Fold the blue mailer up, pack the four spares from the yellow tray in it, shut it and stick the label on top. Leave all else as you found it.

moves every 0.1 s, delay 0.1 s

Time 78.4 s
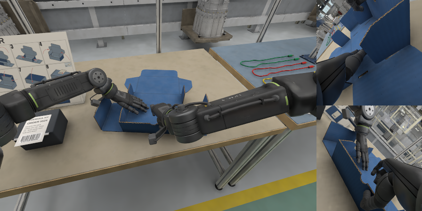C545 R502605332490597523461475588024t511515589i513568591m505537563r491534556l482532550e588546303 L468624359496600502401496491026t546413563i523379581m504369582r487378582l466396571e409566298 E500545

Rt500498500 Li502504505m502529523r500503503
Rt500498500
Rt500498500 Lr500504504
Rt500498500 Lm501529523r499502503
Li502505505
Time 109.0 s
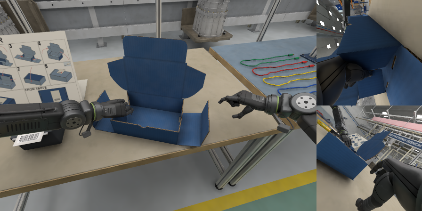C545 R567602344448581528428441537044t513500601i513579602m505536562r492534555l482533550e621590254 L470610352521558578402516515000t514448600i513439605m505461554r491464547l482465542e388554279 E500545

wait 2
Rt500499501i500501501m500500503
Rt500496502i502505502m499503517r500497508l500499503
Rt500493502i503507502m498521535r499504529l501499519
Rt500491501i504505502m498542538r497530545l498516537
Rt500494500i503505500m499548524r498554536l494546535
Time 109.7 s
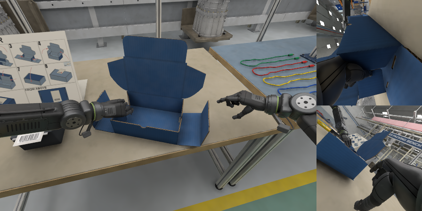C545 R567602344448581528428441537058t513495603i515585604m504546590r491533576l483531562e620590254 L470610352521558578402516515000t514448600i513439605m505461554r491464547l482465542e388554279 E500545

Rt500496500m500528508r499547517l493554516
Rm500516500r499528502l495536499
Rr500512498l499515494
R498500497500501500500t500503501i500495501m500499499r500501499l501498501
R491503480500506500500t500508501i500490501m500490499r500492499l501495502
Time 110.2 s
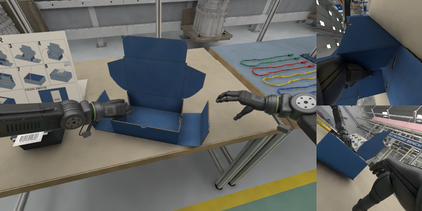C545 R567602344448581528428441537080t513490603i517589604m503588606r489588603l476584588e620590254 L470610352521558578402516515000t514448600i513439605m505461554r491464547l482465542e388554279 E500545

R481506457500511500500t500509501m500490500r500490500
R469510449500512501500i500494500r500496500e523469449
R460512462502505505500t500505500r500498500e509491469
R454514483504498508500t500507501i500495501m500497500
R453514499505494509500t500502500i500499501m500499500
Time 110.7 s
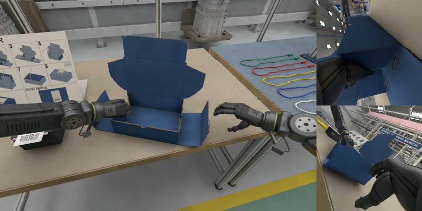C545 R558605332450579534434439544065t513500604i517578605m503577605r490579602l477579590e626584242 L470611353521558579402516515000t514448600i513439605m505461554r491464547l482465542e388554280 E500545

R455513505505494508500
R460512506504496506500m500501500
R466511505
R472509505i501501499
R477507504501499501500
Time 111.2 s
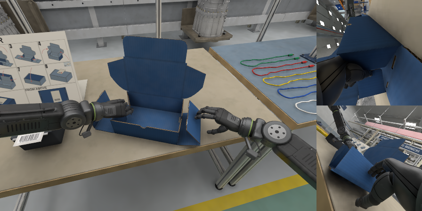C545 R543610333441573535437431537063t513501604i517577606m503577605r490578602l477579590e619597246 L470611352521558578402516515000t514448600i513439605m505461554r491464547l482465542e388554279 E500545

R480503504
R483499503
R486492503501500501500
R488486502501500502500
R489480502502500504500
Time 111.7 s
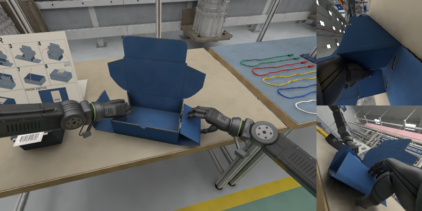C545 R536610334440572535438430536063t513501604i518578605m503577605r490578602l477579590e616600250 L470611352521558578402516515000t514448600i513439605m505461554r491464547l482465542e388554280 E500545

R488478502503500505500i500500501
R487478502504500506500e497502506
R484479502503500505500
R481482503501500502500
R478485504499500499500t500502501
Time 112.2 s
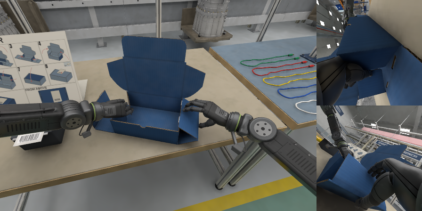C545 R532602335435566538443425533065t512499604i518578606m503577605r490578602l477579590e615600252 L470611352521558578402516515000t514448600i513439605m505461554r491464547l482465542e388554280 E500545

R475488506497500495500t501503501
R473491506496499493500i500501500r500499500
R471494507496498492500t502511501i500497500m500498500r500495500l500496502
R472497506495494489500t502520500i500492500m500495499r500495500
R475500505492489484500t502529498i499487500m500493499
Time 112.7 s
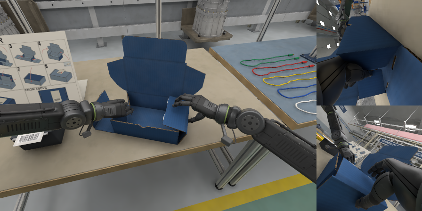C545 R522598337440572534437431535061t512502605i518576606m503576605r490575602l477577591e615594262 L470611352521558578402516515000t515448600i513439605m505461554r491464547l482465542e388554280 E500545

R480502503490485479500t501496499i500503499m500502500r500503500l500503499
R485504501490482476500t501488500
R487505499491482476500t503487500i500508500
R490506498493483478500t503493499i500503500
R493505498495487482500m500501500r500501500
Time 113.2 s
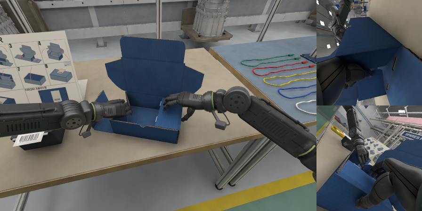C545 R516600337457589514415455527066t512498604i518577605m503577605r490577602l477579590e609590276 L470611352521558578402516515000t515448601i513440605m505461554r491464547l482465542e388553279 E500545

R496504498497492488500
Rt502502500
Rt501503501
Rt501504501
Rt501505501
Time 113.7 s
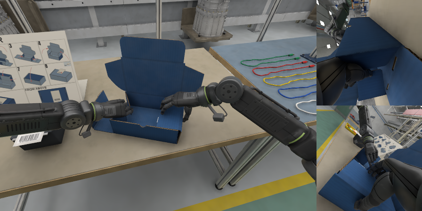C545 R516602336468595507408468520068t513497604i518577605m503578605r490578602l477579590e605587283 L470611352521558578402516515000t515448601i513440605m505461554r491464547l482465542e388553279 E500545

Rt501506501
R500501500499500499500t500503500i500495500m500495500r500495500l500495501
R500502500499500497500
R500504500499500495500t500502500i500495500m500495500
R501506500499499493500i500495500m500495500r500495500l500494500
R502507500498499492500i500495500m500495500r500495500l500494500 Lt500489494
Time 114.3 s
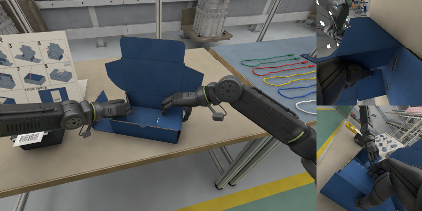C545 R516603336471596506407471521061t513499604i517572605m503573605r490573602l477573591e604586284 L470611352521558578402516515000t515449601i513440605m505461554r491464547l482465542e388553279 E500545

R503508500498499491500i500495500m500495500r500495500l500494500
R503508500498500490500i500498500m500498500r500495500l500494500
R503509500498500490500t500511501i500496500l500499500
R503508501498500490500
R504509501498500490500m500497500l500501500
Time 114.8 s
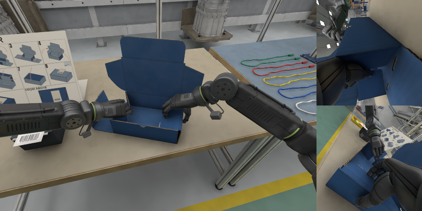C545 R517605337483598504404482520053t513505605i518569605m503571605r490567602l477565592e603585286 L470611352521558578402516515000t515448600i513440605m505461554r491464547l482465542e389554279 E500545

R504509501498500490500t500506500i500494500m500496500l500499500
R504509500498500490500i500493500m500495500r500498500l500498500
R503509500498500490500t500505499l500497500e495492508
R503509500498500490500t500505499i499492499m500495499l500496500e496490508
R503508500498500490500t500505499i500492499m500495499r500499500l500495500e496487509
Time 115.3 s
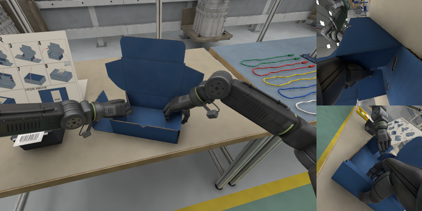C545 R519609337495600501402495520040t513513604i518565606m503567605r490565602l476564592e601583289 L470611352521559578402516515000t514448600i513440605m505461554r491464547l482465542e389553279 E500545

R503508500498500491500t500504499i500492499m500495499r500499500l500495500e497487508
R503506500499500493500t500504500m500496500
Rt500504500i500494499m500496500r500499500l501497500
Rr500499500l501497500
Rt500503500i499495500m500497500r500499500l500497500
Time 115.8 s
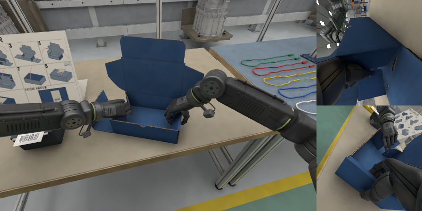C545 R520611337505600499402505520027t513520604i518558605m503560605r490564602l477557592e600579292 L470611352521559578402516515000t514448600i513440605m505461554r491464547l482465542e389553279 E500545

Ri499495500m500497500r500499500l500497500
R500500500t500503500i500495500m500497500r500499500 L500500500500500500500
Rt500504499i500494499m500496500r500499500l500497500
Rt500506499i500493499m500496500r500498500l500497500
Rt500508498i499493498m500496499
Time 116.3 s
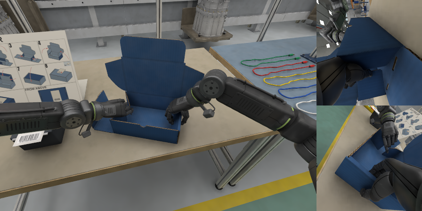C545 R520611336506600499402506520022t513521604i518555605m503556605r490562602l477553592e600578291 L470611352521560578402516514000t514448600i513440605m505461554r491464547l482465542e389553279 E500545

Rt500510497i499492498m500496499r500498499l500498500
Rt501512497m500496499r500498499
R501500499t501513497i500491498 Lt501484490i503521493l500500501
R502500499t501514497m500495499 L500504501502500501500t504473479i505533485r500500501
R503501498500500499500t501515496i500490497l500499500 L500506501503500501500t504472477i505535483
R503503498499500497500t501516495i499489497m500494498r500499500 L500506501
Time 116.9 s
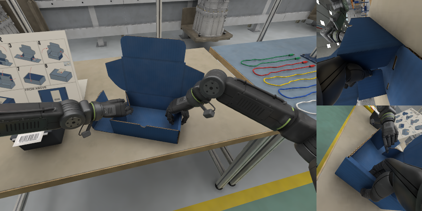C545 R520611336505600499402505520020t513522604i518555605m503555605r490559601l477551592e600578291 L470611352521559578402516515000t515447600i513440605m505461554r491464547l482465543e389553279 E500545

R504505499499499495500t502517495i499488497e498493504 Lt504474479i506536482r500500499
R504507500498499493500i499487496m500493497e497490506 L499506501m500501499
R505508500498500493500t502518494i499485495m501492497r500499500l501498500e497489506
Re500492503
R507508499499501499500t502520493i500484495m501491498r500499500
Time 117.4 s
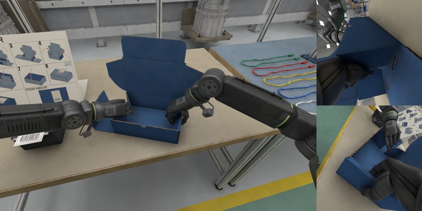C545 R521611337510599499402510519020t513523604i517556606m503556605r490558601l477550592e600576293 L471611353521558578402515515000t515446599i512440605m505461554r491464547l481465543e389555279 E500545

R508508499500500502500t502521492r500498500
R509507499500500504500t502522492i500483495 L500505501503501500500
R509507499500500505500t502523491i499482494m500490497r500498500
R509508499500501506500
R509508499501501507500t502524490i498480493m500488496r500497500l500497499
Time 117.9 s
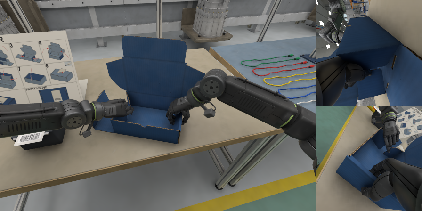C545 R522611337507600499402507519019t514525603i518557606m504557606r490557602l477552592e602575292 L471611353521558579402515515000t515446599i512440605m505461554r491464547l481465543e389555279 E500545

R508507499501501508500
R508507499501501508500t502525489i499479493 L499506501502500500500
R507507499501501508500i500478492r500496499e508514487
R507507500t503526488i500477492m501487496r500495499 Lt503475480
hold
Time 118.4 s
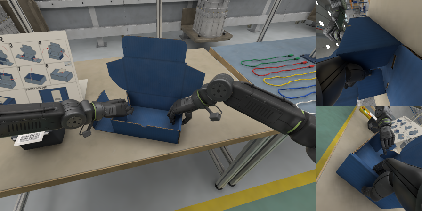C545 R522611337495600502402495519018t513527603i517557606m503558606r490557602l476554592e605578288 L471611353521558579402515515000t515446599i512440605m505461554r491464547l481465543e389555279 E500545

Rt503527487i499476491m500486495l501495499
Rt503528486i499475490
hold
Rt504529485i500474490m501485494r501494498
R505506500t504530484i499473489
R504504499
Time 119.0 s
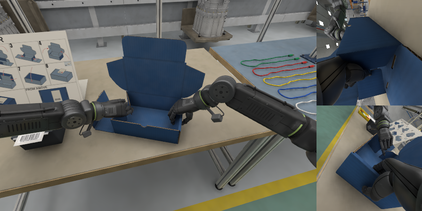C545 R522612337492600502402492519017t513528602i518558606m503558606r489558603l477555592e605580287 L471611353521558578402515515000t514446599i512440605m505461554r491464547l481465543e389555279 E500545

R503503499t505532483i501472489m501484494
R503501499
R503499499
R503498500
R503497500
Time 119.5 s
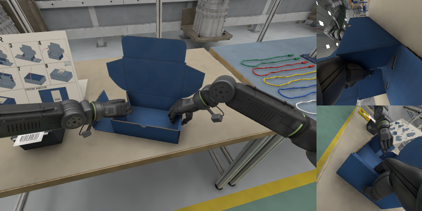C545 R522611336493600502402493519015t512528602i514556606m503557606r490557602l476554592e605580287 L470611352521558578402515515000t514446599i512440605m505461554r491464547l481465543e389555279 E500545

Rt506533481i502474489m501485495r500496499
R500497500m501488495r500497500
hold
Ri499478490m500489495r500497500
hold
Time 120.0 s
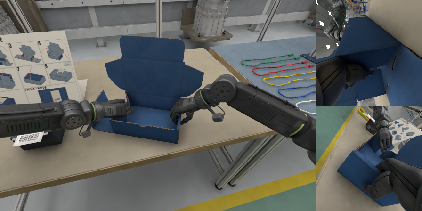C545 R523611336493600502402493520003t514533602i517549605m505549604r490551601l477551592e605579287 L470611352521558578402515515000t514446599i512440605m505461554r491464547l481465543e388554279 E500545

hold
Rt504531481r500497499
hold
R500500499500500501500t503527484i498481491m500491496
R500505499501500504500t501521490i498485494m500493497r500498500 L498505502
R501510499501500508500t501516493i499488495m500494498r500499500
R501511499502500511500t500513495i500490496m500495498l500499500 Lt503476481
R501509500502500511500t500511496i500492497m500496498
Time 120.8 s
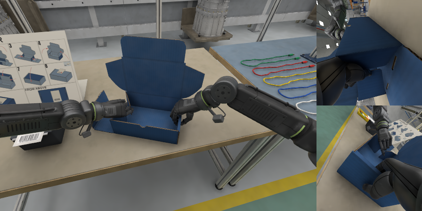C545 R522612336490599502402489519003t514532602i517548605m504549605r490550602l477550592e606580285 L470611352521559578402515515000t514446599i512440605m505461554r491464547l481465543e388554279 E500545

R501511500501500508500t500509497i499493497
R500514500t500507498i499493498m500497499
R500517500500500501500t500506498i500494498
R500519500499501499500t500506498 L498505502
R500518500499501497500t500506498i500496499
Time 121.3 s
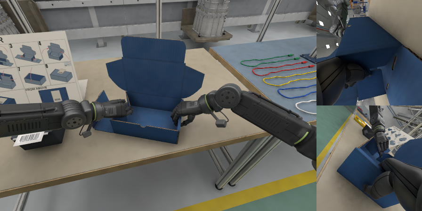C545 R522613336480598504404479519005t513531603i517548605m504549605r490550601l477551592e608583283 L470611353521559578402515515000t514447599i512440605m505461554r491464547l481465543e389554280 E500545

R500518500498501496500t501506498
R500517500498501496500i500494498
R500516500497501496500
R500517500497501496500
R500518499
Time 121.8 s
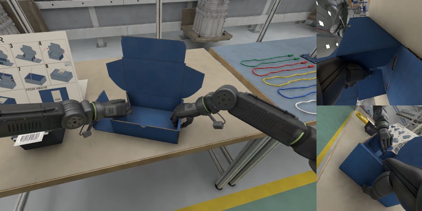C545 R522616337485599505403484519005t513530602i518547605m504548605r490549601l477550592e607584284 L470611353521559578402515515000t514447599i512440605m505461554r491464547l481465543e389555280 E500545

R501518499498500497500
hold
hold
hold
R501514499498501497500t501508498i499493497e498505499 L502504501502500499500t501482488i505527490e496523493
R501510498497501496500t501511497i499492497m500497499e499499502 L501502501502498499500t500494497i501508498
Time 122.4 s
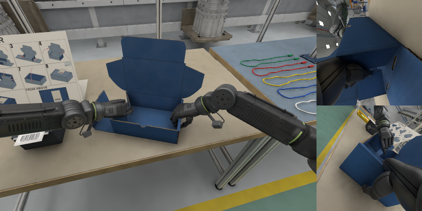C545 R522616337486599504403486519005t513530602i518547605m504548605r490549601l477550592e606584285 L470611353521558578402515515000t514447599i512440605m505461554r491464547l481465543e389555280 E500545

R501507498497501495500i499491497 L501501501502496499500t499500500i498499500m500500499
R500504499497501493500t501512496m500496498 L498498502502493500500t498500499m500500499
R500503499497500492500i500490496 L498495501503491501500t499501499i499498500m500501500
R500503499498500491500 L496490501503489501500t499501499i499498500m501500500
R500503499498500492500 L495477496503488500500t499509501i500495500m500500502r500500501l500500501
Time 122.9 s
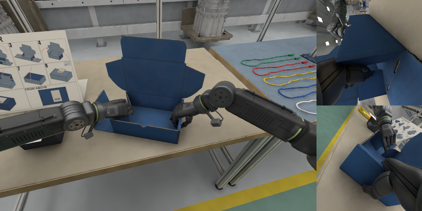C545 R523616336493600502402493520004t513531603i517547605m504548604r490549601l477550592e606582285 L472610352516558580402515509000t515450600i512437605m505462553r491464547l481465543e387569274 E500545

R500504498498500493500 L495463492501489499500t498522503i500495500m500501503r500501503l500501503
R500505498499500495500 L492451488498491498500t497531502i500498500m500502506e492495488
R501506499 L489447488493493496500t498521502i500501500m500501506r500502505l501502504e491482491
R503506500 L483452493485494492500t499509501i500503500r500500503l500500502
R506506503499498499500 L479462500477495488500t500501501i500504500m500500503r500500503l500500501
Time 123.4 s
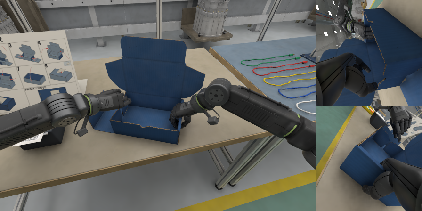C545 R522616336500600500402500520004t513530603i517547605m504548604r490549601l477550592e604580288 L468595349507560580402517496017t512478603i512434605m506463560r492466551l482467547e384572268 E500545

R510506506499496499500 L477472506471495485500i500505500r500500503l500500501
R514506511499494499500 L477478509469496483500i500505500r500500502
R518505515500493499500 L478483509468497482500i500505500r500500502l501500501
R520505518500492500500 L477487508468497481500i500504500l501500501
R522505519500491500500 L474491507470497481500i500504500r500501501
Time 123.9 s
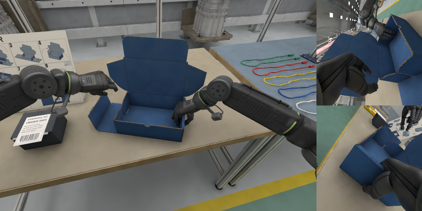C545 R526616339500600500401500514004t513531603i518547605m504548604r490549601l477550592e603580289 L459586350517583553407532481014t513478604i512440605m506463562r492466555l482467549e383565268 E500545

R522505519500491500500 L469495506472496481500l500500501
R521505518500491499500 L461501504476495483500
R519505516500492499500e496492506 L453508502480494484500
R515505513500494499500e497490506 L445515500488493487500
R512505510500496499500e498491505 L443520499494492490500
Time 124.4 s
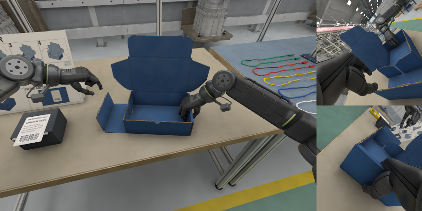C545 R533616346500600500400500502004t513531603i518548605m504548604r490549601l477550592e602579290 L446586351536590524418543463012t513478604i512443605m506463562r492467556l482467550e382566267 E500545

Re498495503 L457517498
R506505503 L475510499
Rm500497500l500499500
hold
hold
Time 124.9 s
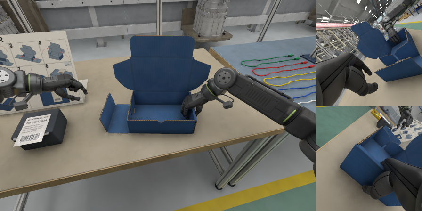C545 R535617348500600500400500500004t513531603i518548605m504548605r490549601l477549592e602577291 L433591351541588524424547456012t513478604i512444605m506463562r492467556l482467550e380567261 E500545

L501500499
B500499500
B500491500
B500476500
B499460500
B499449500
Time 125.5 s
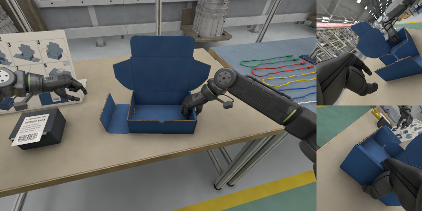C545 R536616348501600500400501500004t513531603i518548605m503549605r490549601l477549592e604577291 L433592351541588524424548456012t513478604i512444605m506463562r492467556l482467550e382567260 E500545

B499445500
R502505499 B499449501
Ri499490497m500495498l500499500 B499460501
B500476500
hold
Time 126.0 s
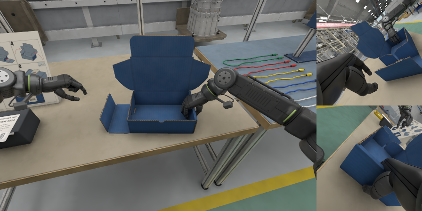C545 R535617348500600500400500500004t513531603i517548605m503548605r490549601l477549592e600577291 L432591351540588524423547456012t513478604i512444605m506463562r492467556l482467550e378567260 E500545

hold
R498505500500499499500
hold
R502504499
hold
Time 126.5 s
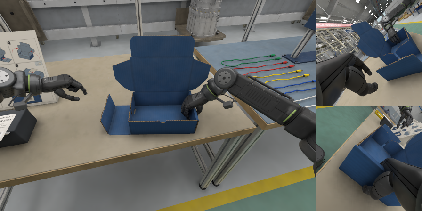C545 R536617348501600500400501499004t513529603i517546605m503547605r490549601l477548592e602577291 L432591351541588524423547456012t513478604i512444605m506463562r492467556l482467550e380567260 E500545

hold
R501500500500500500500
Lt500503501i500496501
Lt500512502i500486502
Lt500523501i500475500
Lt500528498i500474497
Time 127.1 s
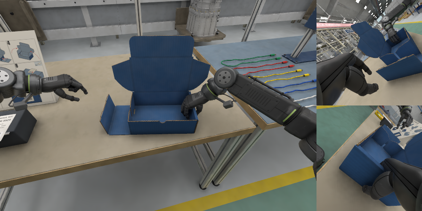C545 R535617348500600500400500499004t513529603i517546605m503547605r490549601l477548592e602577291 L432591351541588524423547456018t512482605i512438607m506463562r492467556l482467550e379567260 E500545

Lt500522497i500482496
hold
hold
Li501499500
Rt502514495m500497498l500499500
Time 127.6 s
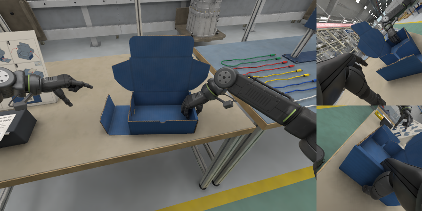C545 R535617348500600500400500499005t513530603i517546605m503547605r490549601l477548592e602577291 L432591350541588524423547456061t512511603i513411603m506463562r492467556l482467550e379567260 E500545

L501500499t500493501i500504501
L504509501499501501500t501489499i500513496
L507519502498502503500t500486494i500518488
L509528502497504505500t500487488i500514488
L511532501497505506500t500490488i500503494
L513533500497507506500t500496493i500502497
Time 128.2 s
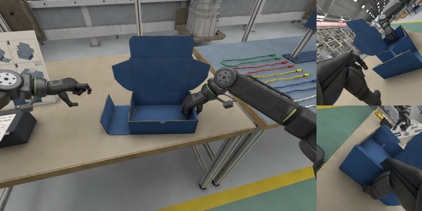C545 R535617348500600500400500499005t513530603i517547605m503548605r490549601l477548592e602577291 L434597351539590521421544457034t513493596i513431593m506463562r492467556l482467550e380568262 E500545

L515532499497508506500t500498498i500499500
L517529498497509506500t500498501i501504498r500500499
L519526498497509506500t500501500i500501499r500499500
L522521498498507505500t500498500i500502500
L525517499t500493498i500505499m500500498r500500498l500500499
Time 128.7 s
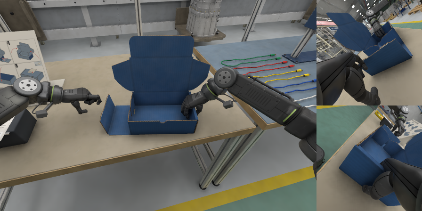C545 R535617348500600500400500499005t513530603i517547605m503548605r490549601l477548592e602577291 L440609351533593513414536465030t513490592i513433591m506463562r492466555l482467550e384573267 E500545

L526514499t500501500i500501500m500500501r500501500l500501500
L529512499499501502500t500501499i500498500e508503512
L529512499499500504500r500500501
L530511500499500505500
R500501499 L529513500498500507500i500498500
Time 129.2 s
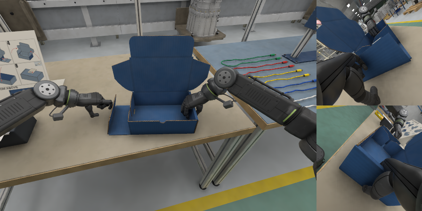C545 R535617348500600500400500499005t513530603i517547605m503548605r490549601l477548592e602577291 L450615351530595511411532466029t513489591i513433591m506463563r492467555l482468550e387575272 E500545

L528513500497500508500
L525513500497500508500
L521512500497500508500
L517508499498500507500
L514505499
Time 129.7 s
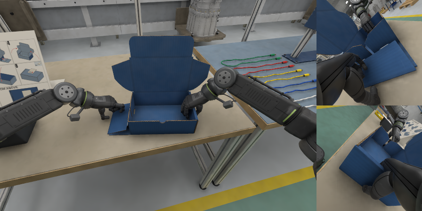C545 R535617348500600500400500499005t513530603i517547605m503548605r490549601l477548592e601577291 L459620351521598508409522465029t513489590i513432591m506463563r492467555l482468550e391575277 E500545

Ri500492497m501498499l500498499 L512502499
L510502499500500500500i499498501
L508500499502500495500i499498502
L505499499504500490500
Rm500499500l500501500 L503496498505500486500i500500501
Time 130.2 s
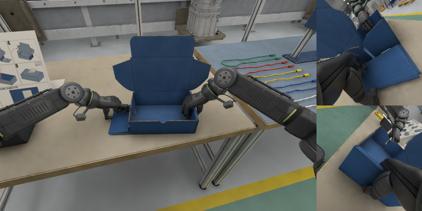C545 R535617348500600500400500499005t513528603i517545605m504547604r490549601l477547591e602577291 L462620351520598508409521465031t511491591i513431592m506463563r492467555l482468550e392575280 E500545

Ri500494497 L501492499506500485500t502495500i501505499m500500499r500500499
Rl501500500 L502487499505500486500m500500497r500500498l501499498
Rm500497499 L504481499504500489500t502494499
Rt502516494i500495498 L507478498503500491500m500500497r500500498
Rm500498499l499500500 L510476499503500492500i500501500m500500497r500500498l500500498e498496499
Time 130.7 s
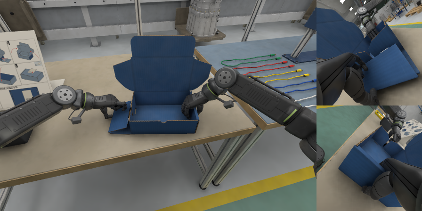C545 R536617348501600500400501499005t513528603i517545604m504546604r490549601l478547591e602576291 L463616351536592514413538468029t510491591i514436591m506463560r492466554l482467548e390579275 E500545

Rm500499499 L513476499502500493500r500500498e499495501
L515477499502500493500t503496499i500499500m500500497r500500498l500500498
Ri499497499 L517478499502500493500t503497499r500499498
Rt503517494 L518480499502500493500t503498500i500498500m500500499
L515486499t503499500m500500501r500499500
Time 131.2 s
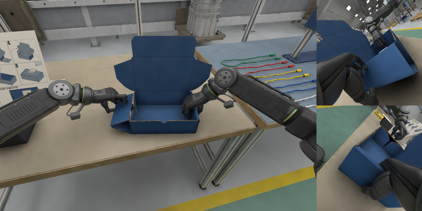C545 R536617348501600500400501499005t513527604i517544604m504545604r490549601l477547591e602577291 L467606351543589516417546469028t510489591i514435591m506463556r492466551l482467546e390577275 E500545

Lt503500500i499498500m500500502r500500501l500500501
Rt503518493 L505498499501500498500m500500503r500500502l500500502
Rt502516494i500494498 Lt501501500
Lm500500502r500500502
Ll500500501
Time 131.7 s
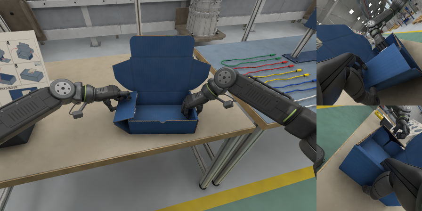C545 R535617348500600500400500499005t513529603i517546605m504547604r490549601l477547591e601576291 L470604351546587517419550470029t512489591i513433591m506463559r492466552l482467547e390577276 E500545

L500499499i500499501
L494496499500500499500t501501502i500498503m500500501r500500501l500500501
L486493499501500498500t501506507i500493508m500500502r500500502l500500501
L473494499501500497500t501509510i499490510l500500501
L460497499501499497500t500507507i500493507
L449500499501498497500t500504504i500495504l501501501
